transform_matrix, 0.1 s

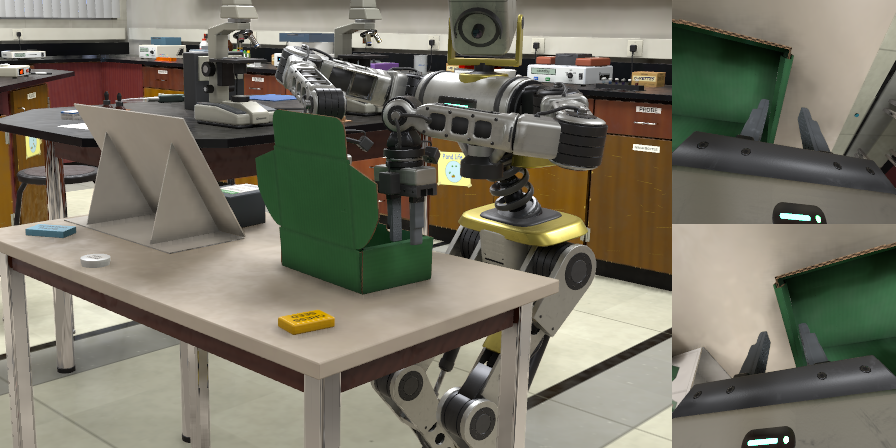R 438 -8 90, 1 -7 -100, -6 100 -7, 42. L 424 236 91, 0 7 -100, -6 100 7, 42. Base. Camera 1382 1453 454, -54 -81 -22, -83 55 1
right matrix: -0.998 -0.059 0.008 0.438 -0.059 0.996 -0.065 -0.008 -0.004 -0.066 -0.998 0.090; gripper: 0.042
left matrix: -0.998 -0.061 -0.004 0.424 -0.061 0.996 0.068 0.236 0.000 0.068 -0.998 0.091; gripper: 0.042
base: 0.000 0.000 0.000

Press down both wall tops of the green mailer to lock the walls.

right matrix: -0.998 -0.059 0.007 0.440 -0.060 0.996 -0.066 -0.016 -0.003 -0.066 -0.998 0.099
left matrix: -0.998 -0.062 -0.007 0.424 -0.062 0.995 0.072 0.244 0.002 0.072 -0.997 0.099
